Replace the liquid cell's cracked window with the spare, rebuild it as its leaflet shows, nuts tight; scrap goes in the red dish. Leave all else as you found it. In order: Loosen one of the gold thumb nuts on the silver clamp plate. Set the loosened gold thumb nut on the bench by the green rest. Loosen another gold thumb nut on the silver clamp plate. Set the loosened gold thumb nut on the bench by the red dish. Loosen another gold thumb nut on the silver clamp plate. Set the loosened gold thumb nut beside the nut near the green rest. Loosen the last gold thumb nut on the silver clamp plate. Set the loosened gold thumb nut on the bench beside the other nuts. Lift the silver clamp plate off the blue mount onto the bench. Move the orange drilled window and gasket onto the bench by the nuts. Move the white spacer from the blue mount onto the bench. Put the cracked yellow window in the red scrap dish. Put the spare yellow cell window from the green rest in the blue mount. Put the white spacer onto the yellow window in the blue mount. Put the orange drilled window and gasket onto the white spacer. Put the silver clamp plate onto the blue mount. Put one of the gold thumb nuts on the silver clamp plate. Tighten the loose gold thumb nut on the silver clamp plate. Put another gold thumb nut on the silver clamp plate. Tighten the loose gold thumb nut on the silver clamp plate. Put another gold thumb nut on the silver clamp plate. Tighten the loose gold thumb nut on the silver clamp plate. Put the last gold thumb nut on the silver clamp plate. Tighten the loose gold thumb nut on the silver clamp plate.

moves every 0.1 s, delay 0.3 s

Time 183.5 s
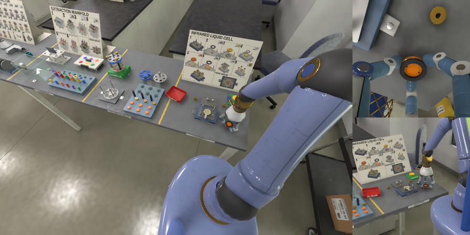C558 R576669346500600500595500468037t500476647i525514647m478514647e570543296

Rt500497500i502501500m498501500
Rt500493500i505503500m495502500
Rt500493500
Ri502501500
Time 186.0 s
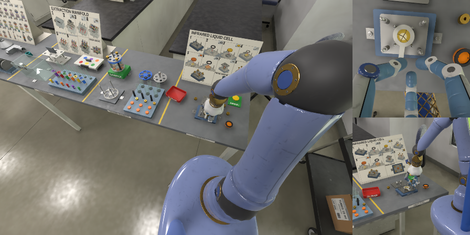C558 R547656353508597523570511429016t500484646i514508646m487508646e548533286

Rt500498501i502501501m498501501
R500501500500501500500
R499507501500504500500
R498513502500508499500e487506513
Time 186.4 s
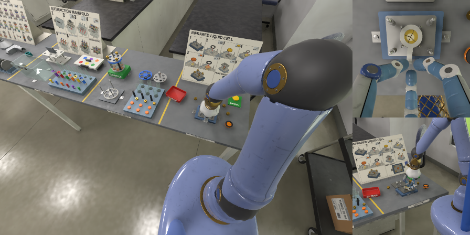C558 R544657354508597525567513427010t500487646i511507646m489506646e546534288

R498513502e486506512
R499509501500502500500e491504508
R501506500
R500505500
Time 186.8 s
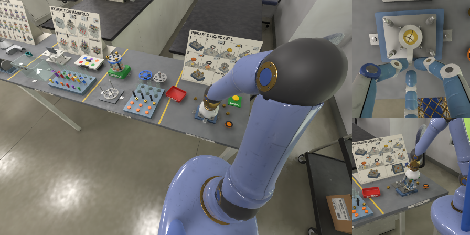C558 R544661354510597524562513423012t500486646i512507646m489507646e543535291

hold
hold
hold
Rt500504500i497498500m504498500
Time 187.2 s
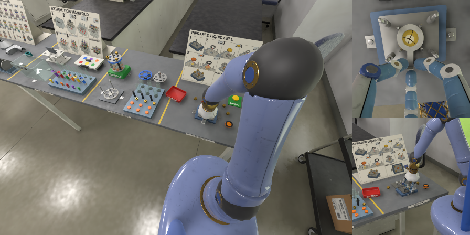C558 R543664354510597524560513421012t500486646i512507646m488507646e541537294

hold
Rt500505500m504498500
Rt500505500i496498500m504497500
Rt500501500m500499500
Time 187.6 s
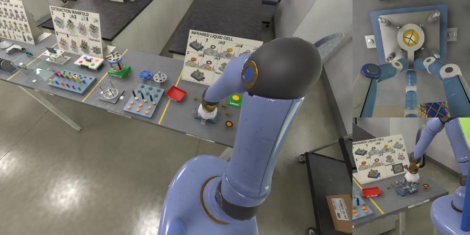C558 R543664354510597524561513421009t500488646i511506646m490506647e541537294

Rt500502499i498499499m503498498
Rt500505497i494497496m508495495
Rt500506496i493496495m510495494
Rm509495495
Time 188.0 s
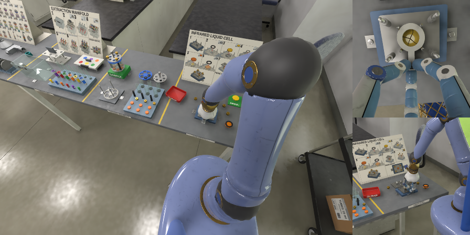C558 R543664354510597524561513421004t500490647i509505647m491505647e541537294

hold
Rt500505498
hold
hold
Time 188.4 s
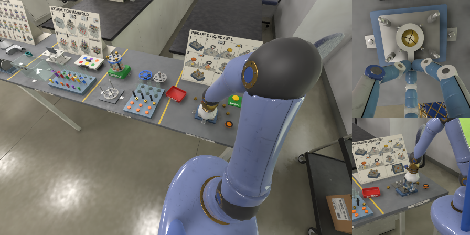C558 R543664354510597524560513421002t500491646i509505646m492504646e541537294

hold
hold
R500498500
R500497500e497499497
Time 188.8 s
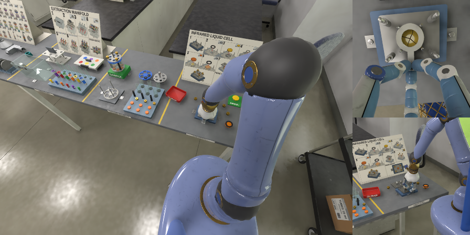C558 R543664354510597524560513421002t500492646i509505646m492504646e541537294

R500495500e496498496
R500493500e498497494
R501489500e499496491
R499485500e498495488
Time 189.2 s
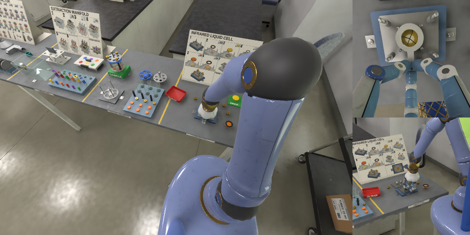C558 R543663354510597524561513421002t500492646i509505646m492504646e540537293

R492482499499499500500e495494485
R483481497499498500500
R469487496498497500500
R458496494497497501500
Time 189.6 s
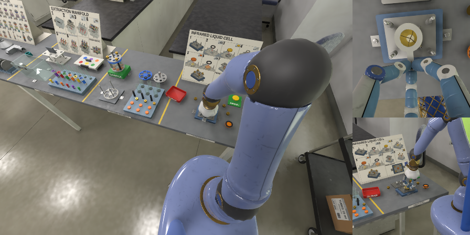C558 R543658354510597524561513422002t500491646i509505646m493505646e540535289

R452502494497496501500
R455507494498496501500e478505504
R472522495498497501500e472509511
R489535498e471514520
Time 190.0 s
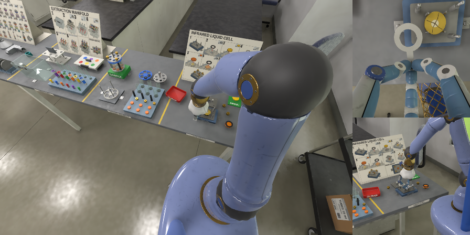C558 R528654352508597521564511424002t500491646i509504646m493505646e536533284

R498533500498500501500e480515522
R500524500496500502500e491513519
R501515501493500503500e500510518
R501509502492500503500i492498496e506507517
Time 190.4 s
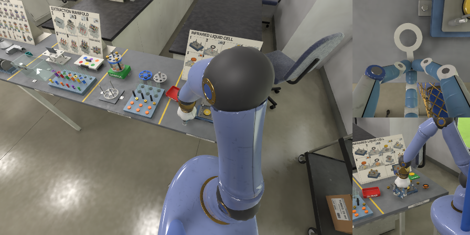C558 R517665350507598518567509426002t500491646i509504646m493505646e524538290

R501504501495500503500e506504510
Re503501503
hold
hold
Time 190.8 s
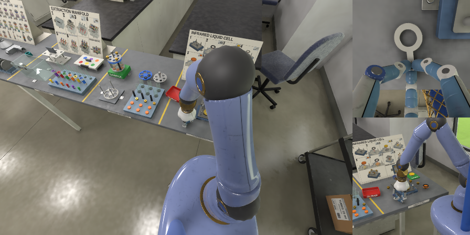C558 R517671351503600509566504425002t500492646i509505646m493505646e523542298

Rt500503498i494498497m506496496
R500500500t500501499i498499499m502499499
Rt500499500i501500500m499500500
Rt500499500i501501500m499501500
Rt500498500i502501500m499501500
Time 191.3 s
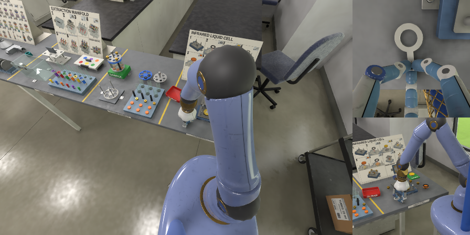C558 R517671351502600508566505425002t500492646i509505646m493505646e524543299

Rt500497500i502502500m498501500
Rt500497500i503502500m497502500
Rt500497500
Ri501501500
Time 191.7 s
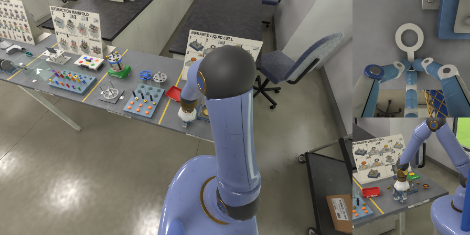C558 R517671351502600508566505425006t500490646i510505646m491506647e524543299

Rt500498500m498501500
R500499500499500500500m499500500
R500497500495500501500
R500494501492500503500
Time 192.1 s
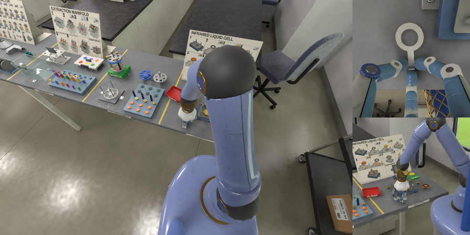C558 R517671351502600508566505425012t500486646i513507646m488507647e524543299

R501488501494500502500
R501485500
R500490500i501500501
hold
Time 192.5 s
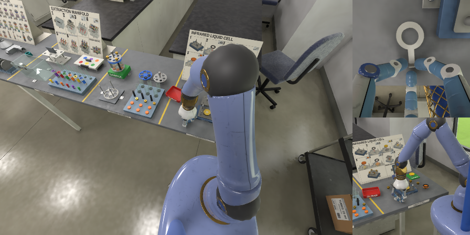C558 R517669351500600501566500425014t500485646i512507646m487507647e525543300

hold
hold
R500485500t500497501i502501500m497502500
R502472501500499500500t500491501i507504500m492504500
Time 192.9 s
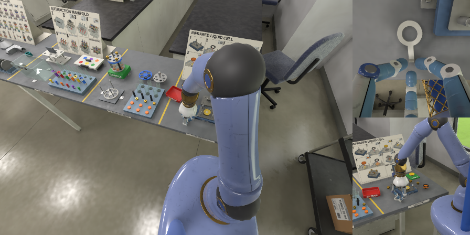C558 R517666351500600500566500425014t500485646i513508647m487507647e526542298

R516473507500492500500t500486501i512507500m488507500
R530481515500485500500t500485500i514508500m486508500
R539490520500481500500m490506500
R543497520500478500500
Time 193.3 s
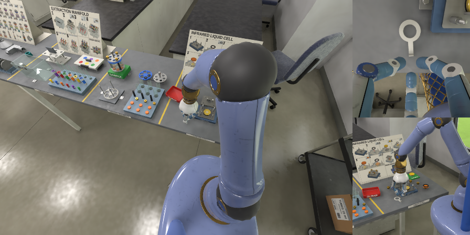C558 R519658351500600500568500427024t500480647i517509647m483510647e528539295

R543500521500478500500
R540501520500480500500
R529505514500485500500
R516507508500491500500
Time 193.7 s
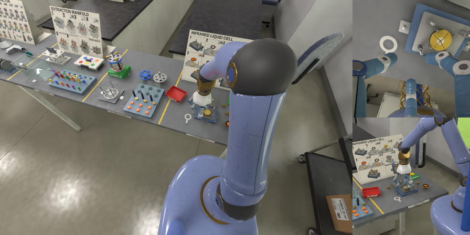C558 R536654360500600500587500451050t500467647i529516647m472516647e536539297

R507505503
hold
hold
hold
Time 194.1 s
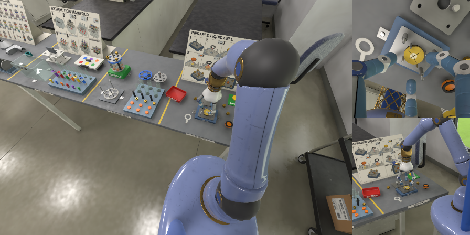C558 R547656365500600499595500468051t500467647i529517647m471517647e542542303

R500512500501500500500
R500522500
R500521500
R500516500
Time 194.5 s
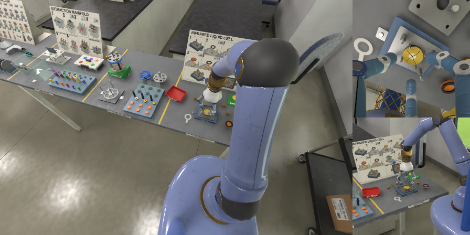C558 R547657365500600500595500468051t500467647i529517647m471517647e542542303

R500510500
R500506500
hold
hold
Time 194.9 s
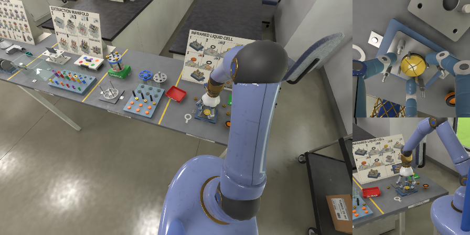C558 R547666365500600500595500468051t500467647i529517647m471517647e542545308

Rt500503500i498499500m502499500
Rt500506500i496498500m504498500
hold
Rt500506500i496498500m504498500
Rt500506500i496498500m504498500
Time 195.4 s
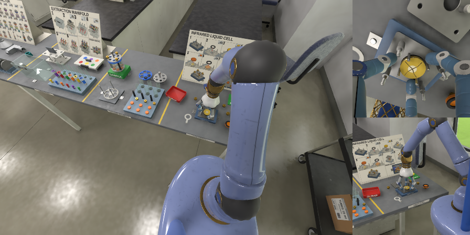C558 R547666365500600501595500468050t500467647i529516647m471517647e542546308

Rt500505500i496498500m504498500
Ri500500501m500499500
Rt500504498i495497498m505497498
Rt500508496i490494496m510494496
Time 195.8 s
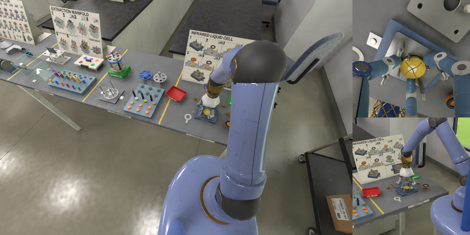C558 R547666365500600501595500468040t500475647i525515646m475515647e542546308

Rt500511495i486491494m515491494
R500501499m514492494
hold
Ri487492495
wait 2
R499499500
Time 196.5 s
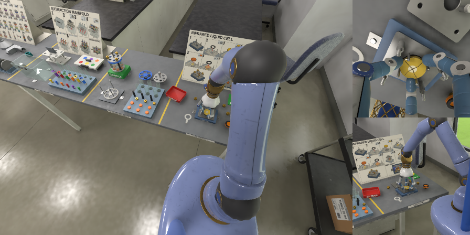C558 R547666365500600501595500468036t500477646i524514646m477513646e542546308

R499498500
R500496500
R500493500
R500490500
R500486500
R498479502500498500500i486493494
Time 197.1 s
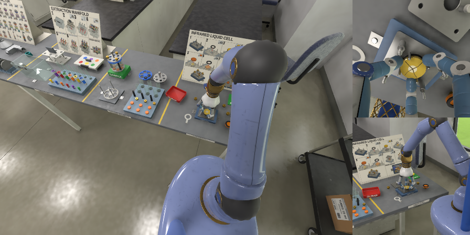C558 R547665365500600500595500468036t500477646i524514646m477514646e542546308

R494476506500494500500
R482482516500485500500
R471491526500475500500
R466498532499471500500
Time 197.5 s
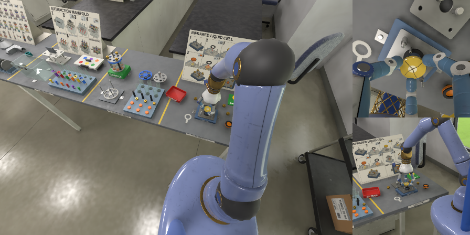C558 R546658366500600501596500471036t500477646i524514646m477514646e541543304

R465500532500470500500
R464500532501469501500
R464500532501470501500
R465500532501470501500
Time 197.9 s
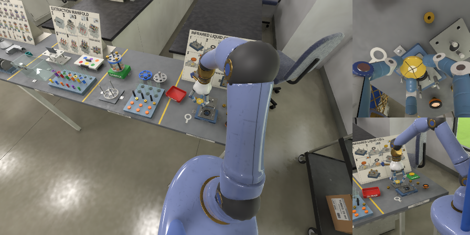C558 R534654377500600499600500507036t500477646i524514646m477513646e539546308

R465500532501470500500
R465500532501470500500
R466501531501471501500
R473505525501477501500i487491495m513494495
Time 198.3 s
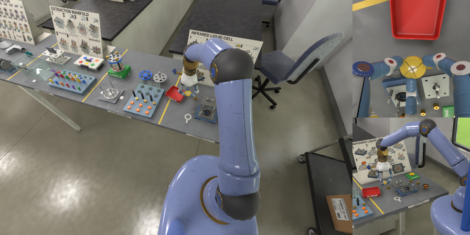C558 R518654392500600500585500552036t500477646i524514646m477513646e535556319

R481509517501483501500
R490510509501491501500
R497510503
R500506500
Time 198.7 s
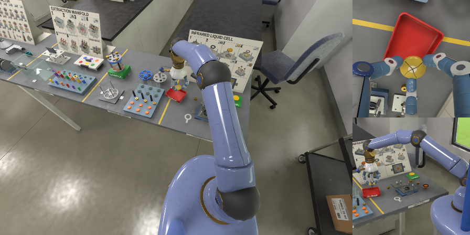C558 R505655404500600500559500581036t500477646i524514646m477514646e529571328

hold
hold
hold
R503511500
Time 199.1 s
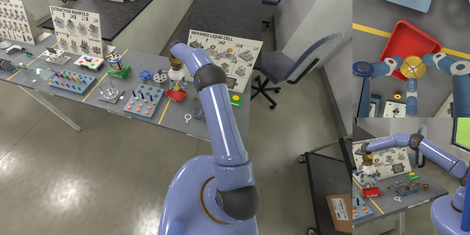C558 R503659405500600500555500584036t500477646i524514646m478514646e528576331

R505523499500501499500
R504524499i486493494m512492495
R502518499
R501512499
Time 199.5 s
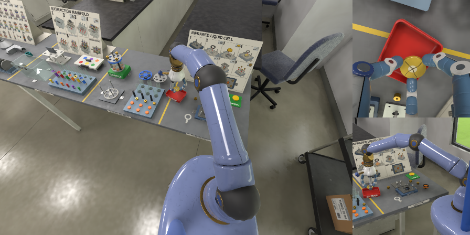C558 R504662405500600500555500583036t500477646i524514646m478514646e528577331

R500507500
hold
R500500500
hold
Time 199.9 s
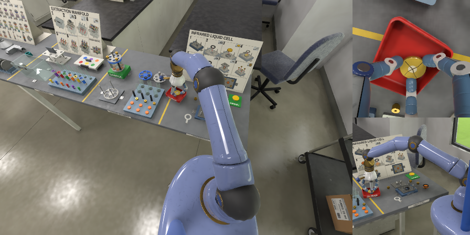C558 R505670405501600500556500583036t500477646i524514646m477513646e528580332

hold
Rt500505498i493496498m507497498
Rt500499500i499500500m501500500
Ri501500500m499500500
Rt500499500i501501500m499501500
Rt500498500i502501500m498501500
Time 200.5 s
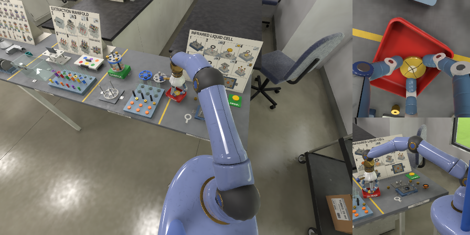C558 R505670405501600500556499583036t500477646i524514646m477513646e528580332

Rt500497500i502502500m498502500
Rt500497500i503502500m496502500
Ri503502500
Ri503502500m497502500
Rm498501500
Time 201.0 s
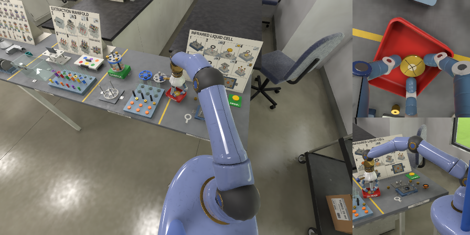C558 R505670405501600500556499583041t500474647i526515646m475514646e528580332

R500499500i502501500
R500496500
R500488500i500500499m501499500
R500478500t500498500i499499500m502499500
